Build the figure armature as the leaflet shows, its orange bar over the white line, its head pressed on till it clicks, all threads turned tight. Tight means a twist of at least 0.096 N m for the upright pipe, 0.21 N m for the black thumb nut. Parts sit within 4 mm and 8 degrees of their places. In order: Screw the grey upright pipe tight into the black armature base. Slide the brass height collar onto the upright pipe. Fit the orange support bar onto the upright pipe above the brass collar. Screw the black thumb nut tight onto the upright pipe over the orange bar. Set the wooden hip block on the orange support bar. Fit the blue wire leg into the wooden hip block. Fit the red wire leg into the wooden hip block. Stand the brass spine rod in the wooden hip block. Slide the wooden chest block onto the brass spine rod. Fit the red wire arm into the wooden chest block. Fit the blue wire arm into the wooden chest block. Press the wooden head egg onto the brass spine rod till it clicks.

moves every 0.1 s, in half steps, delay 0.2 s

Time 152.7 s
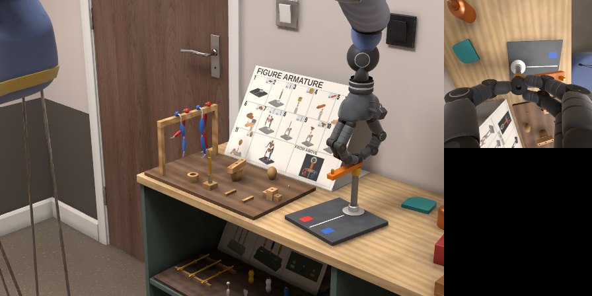C521 R581670667499600500405499469021t500477658i515521660m485519660e552541571

R496498496500600500500
R496498496500598500500
R496498496500600500500e497518503
R496498496500600500500
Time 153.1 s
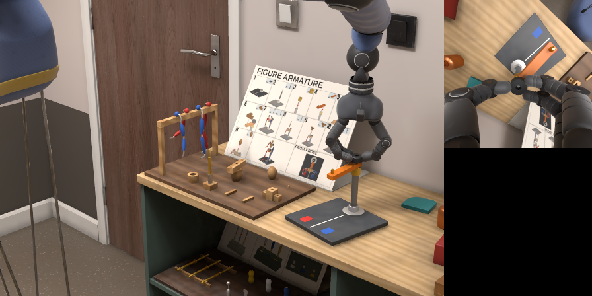C521 R581670667500600500408500540021t500477658i515521660m485519660e551544569

R494498497500600500500
R493498496500600500500
R493498496500600500500
R493498496500600500500e497516506
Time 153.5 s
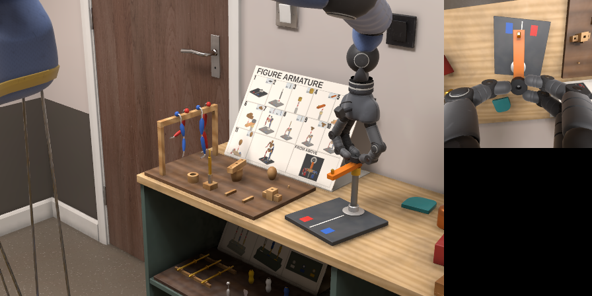C521 R581670667499600500458500591021t500477658i515521660m485519660e551548568

R493498499500598500500e497514506
R493498499500600500500
R493498499500594500500
R493498499500560500500
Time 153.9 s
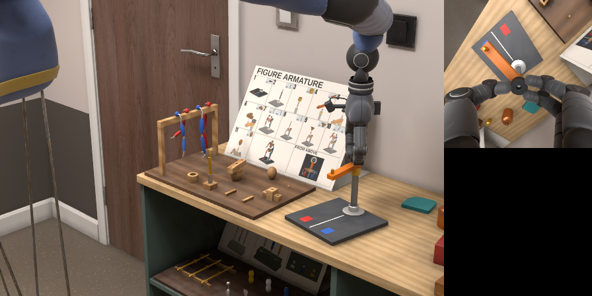C521 R581670666500600500520500598021t500477658i515521660m485520660e550550568

hold
hold
hold
Rt500502499i500497499m500497499
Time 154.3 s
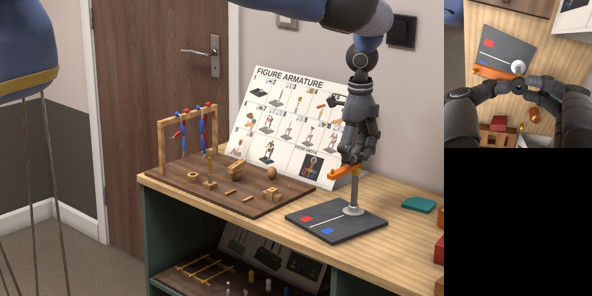C521 R581670666500600500561500579021t500477658i515521660m485520660e549552567

R496498499499492501500t500499500i500499500m500499500
R496498499499466501500t500498500i500502500m500502500
R496498499500438500500t500497500i500503500m500503500
R497498500500416500500t500496500i500504500m500504500e503486508
R496496501500406500500i500503500m500504500
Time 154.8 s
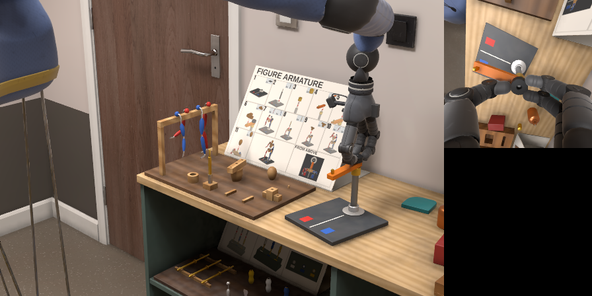C521 R581670666499600500553501585022t500476658i515522660m485520660e550552568

R496496501499400499500
R497496500500400497500m500503500
R500496500500402500500m500502500
R500496500500402500500m500501500e504482513
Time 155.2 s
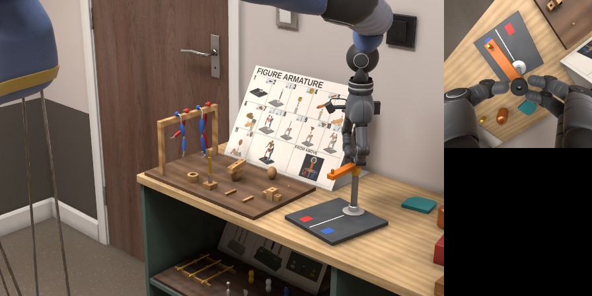C521 R581670666499600499491500600030t500473658i515526661m485525660e550549569

R499496501500400500500
R499494501500400500500
R497496500500402500500
R496496501500402500500
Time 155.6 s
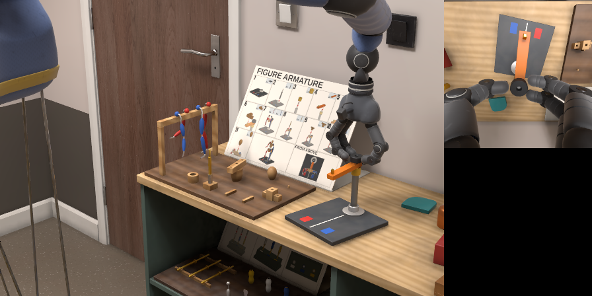C521 R581670666499600500427500569032t500472658i515526661m485526660e551545570

R497496500500402500500e503484511
R497496500500400500500
R497496503501398499500
R496496501500398500500
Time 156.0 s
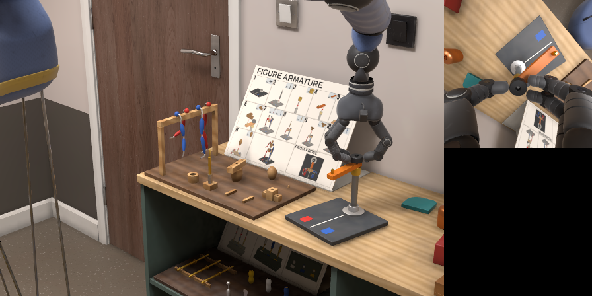C521 R581670666499600500400499504032t500472658i515526661m485526660e552542571

R496496501500396500500
R496496501500396500500e502484513
R494496500501396499500
R496494499501396499500
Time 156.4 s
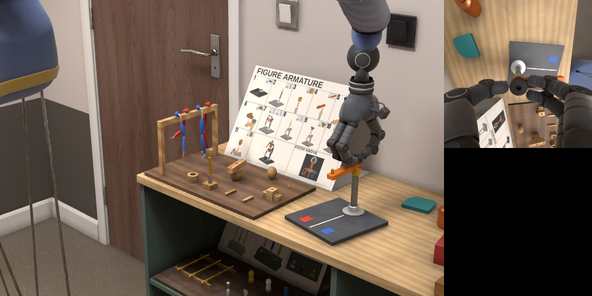C521 R581670667499600500424499435032t500472658i515526661m485526660e552539572

R496496499500398500500e502482513
R497496500500398500500
R496496501499396499500
R496496499499396499500
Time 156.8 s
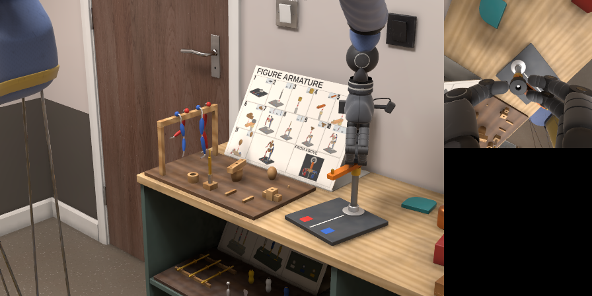C521 R581670667499600500498500400032t500472658i515526661m485526660e553533574

R496496499500396500500e502480518
R496496496500398500500
R496496499501414499500
R496498499500450500500
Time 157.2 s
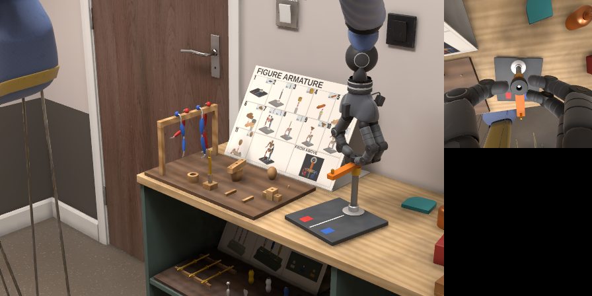C521 R581670667499600499560500420032t500472658i515526661m485526660e553530576

R497496500
hold
hold
Rt500505501i500494500m500495500
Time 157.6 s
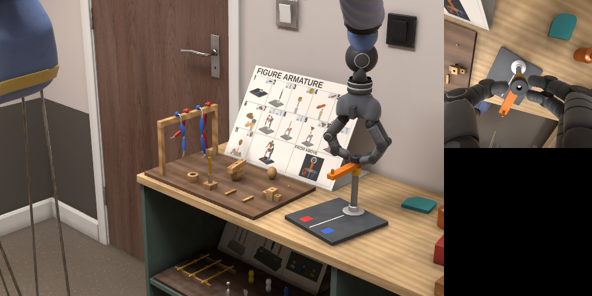C521 R580670667499600500587500450032t500472658i515526661m485526660e554527577

R497496500500506500500
R497496500500528500500m500495500
R497496500500554500500t500503500i500499499m500495500
R497496500500578500500t500498499m500495500
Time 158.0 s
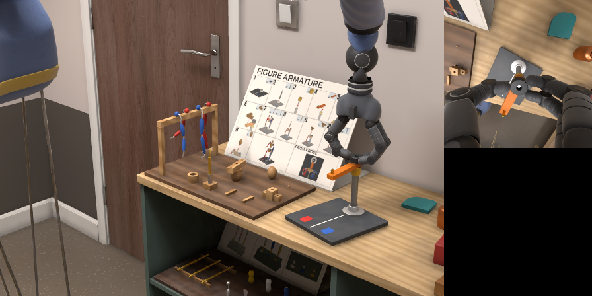C521 R580670667499600500585501447024t500476659i515522661m485523660e554527577

R497496500500596500500m500498500e499522499
R499496499500604500500t500501499i500497499m500499499
R499496501501604499500t500504498i500496498m500499498
R499496499500604500500t500506498i500494498m500496498
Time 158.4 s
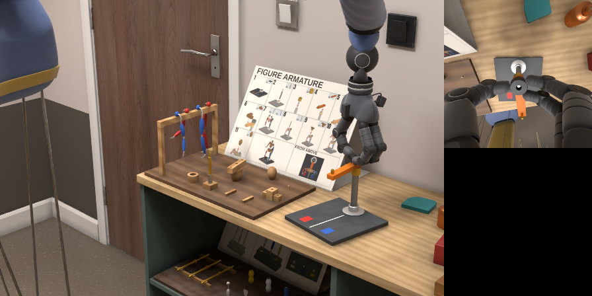C521 R581670667499600500532500405024t500475658i515522660m485520661e553532575

R499496499500604500500m500496498e497524500
R499496499500604500500
R499496499499602499500t500505498
R499496499500602500500
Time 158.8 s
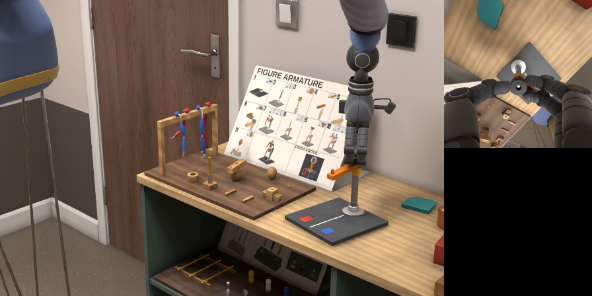C521 R581670667499600500458500409022t500476658i515521660m485520660e553536573

R499496499500600500500i500495498e497518500
R499496499500600500500
R497496497500598500500
R497496497500600500500
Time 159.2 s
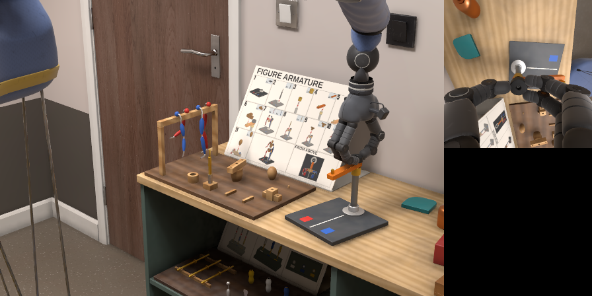C521 R581670667499600500412499452022t500476658i515521660m485520660e552539572

R497496497500600500500
R497496497500600500500e497516500
R496496496500600500500
R496496496500600500500
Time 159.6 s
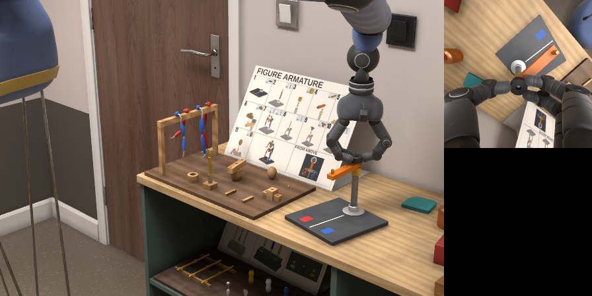C521 R581670667499600500403499522022t500476658i515521660m485520660e552543570

R496496496500600500500
R496496496500600500500
R494496497500600500500e497516503
R494498497500600500500
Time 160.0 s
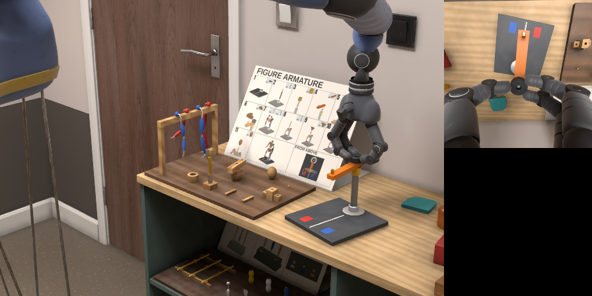C521 R581670667499600500442499582022t500476658i515521660m485520660e551546569

R494496497500600500500
R494496497500600500500
R493498499500600500500e496516504
R493496499500592500500
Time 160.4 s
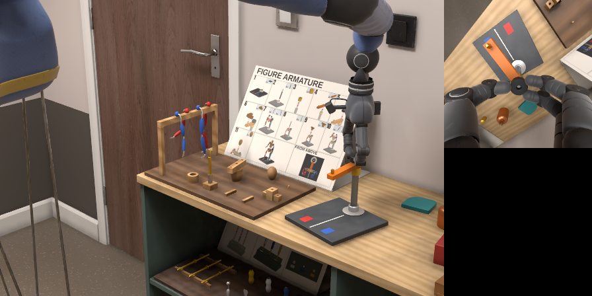C521 R581670666499600500520500598022t500476658i515521660m485520660e550551568

R494496500500558500500
R496496499500522500500
R496496499500504500500
hold
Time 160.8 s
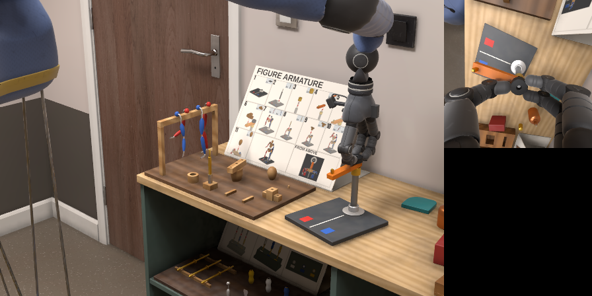C521 R581670666499600500560500580022t500477658i515521660m485520660e549552568

hold
Rt500504498i500495498m500497499
R494496500499492499500t500501500i500498500m500499500
R496496501499466499500t500499500i500501500m500501500
R496496501500438500500t500498500i500502500m500502500
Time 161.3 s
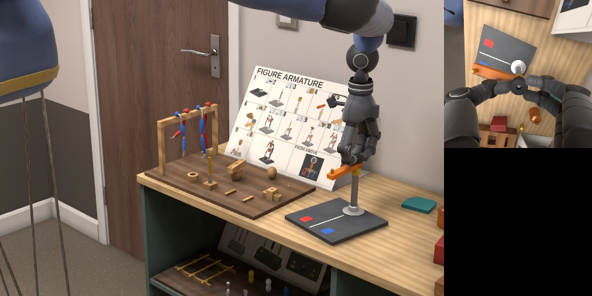C521 R581670666499600500560500580022t500477658i515522660m485520660e549552567

R497496500500416500500t500496500i500503500m500504500
R499498499500406500500t500496500i500504500m500504500
R497498500500402500500m500504500e504486513
R499496501500402500500t500499500
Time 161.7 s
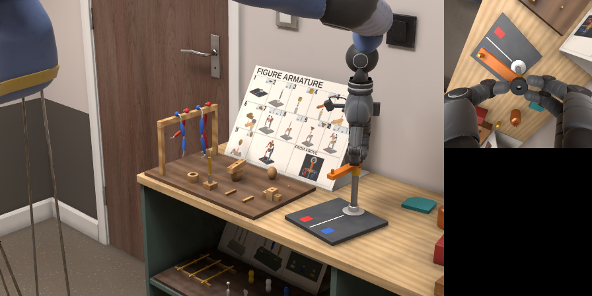C521 R581670666499600500509500600029t500473659i515525661m485524660e550550568

R499494501500400500500
R497496500500400500500i500500499
R497496500500402500500e503484508
R499496499499402499500
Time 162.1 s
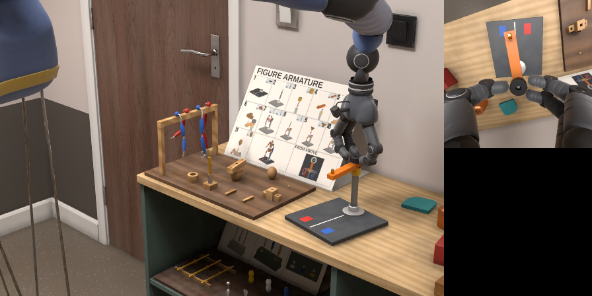C521 R581670667499600500448500586032t500472659i515527661m485526660e551547569

R499494501500400497500
R496496501500400500500
R497496500500402500500e503484511
R497498500500400500500
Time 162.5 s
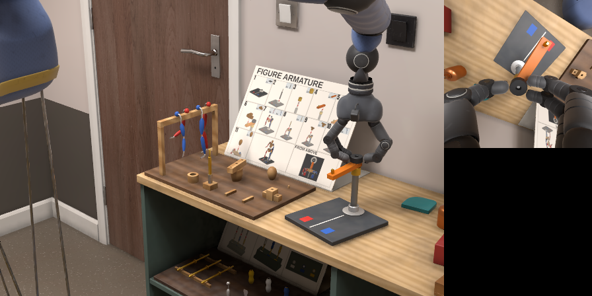C521 R581670667500600500405500530032t500472659i515526660m485526660e551544570

R497496503500398500500
R496496501500396500500
R496494501501396499500
R496496499501396499500e505482515
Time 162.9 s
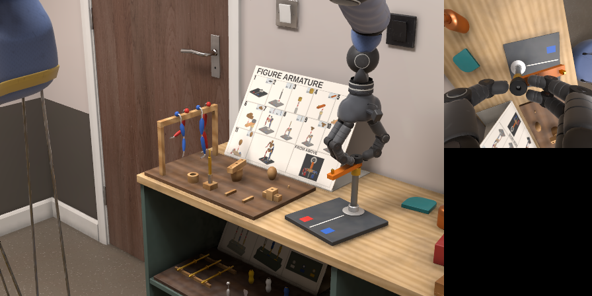C521 R581670667499600500413499450032t500472659i515526660m485526660e552540572

R496496499500396500500
R496494501500398500500
R496496501500398500500
R496496499500396500500
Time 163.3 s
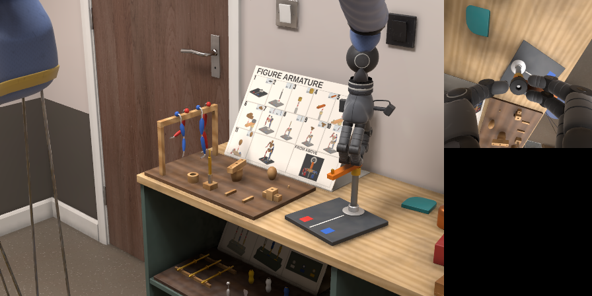C521 R581670667499600500462500408032t500472659i515526660m485526660e553536573

R496496499500396500500e502480516
R496496499501396499500
R496496499501396499500
R496498496500396500500
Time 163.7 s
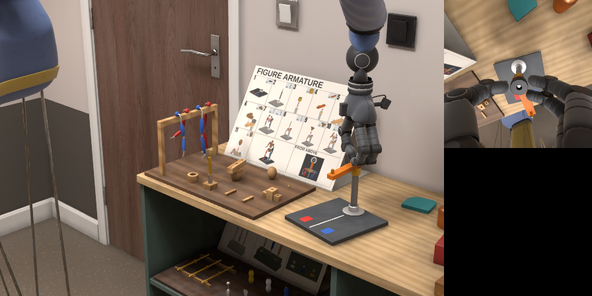C521 R581670667499600500535500406032t500472659i515526660m485526660e553532575

R496496499499412499500
R497496500499452499500
hold
hold
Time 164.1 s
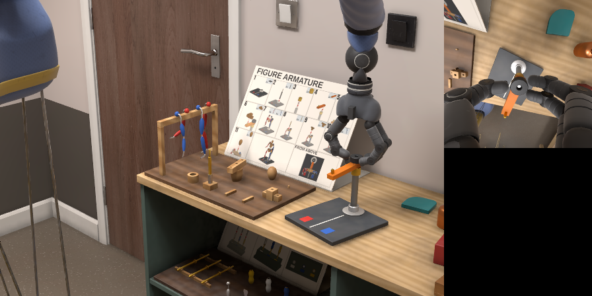C521 R580670667499600500586500449032t500472659i515526660m485526660e554528577

Rt500503500i500498500m500497500
R496496499500506500500t500505500i500495500m500495500
R497496500500528500500t500505500m500495500
R497496500500554500500t500504500i500495500m500495500e499514501
